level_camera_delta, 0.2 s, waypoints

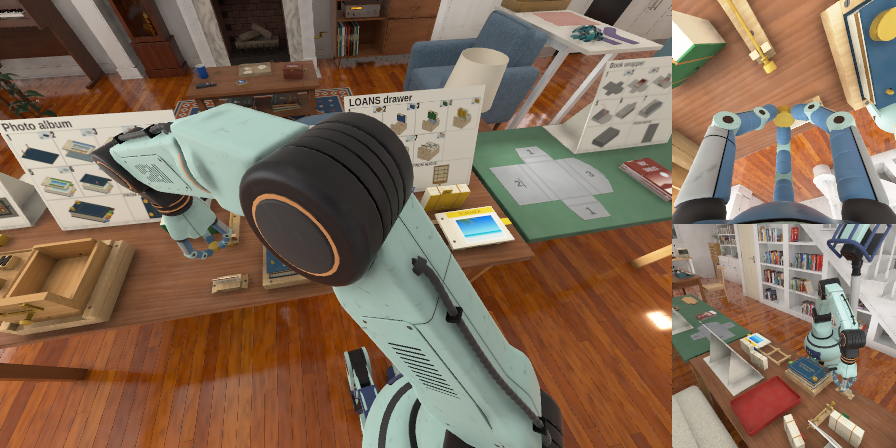R -294 480 275, 2 100 -1, 64 -2 -77, 19, tips 0 -17 146, 16 9 146, -15 8 147. Base. Head -10 55. Camera 1421, 0 82 57, 100 0 0

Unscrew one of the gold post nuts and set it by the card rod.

R486527503500500501485t500511495i487492492m513493493 B500500500
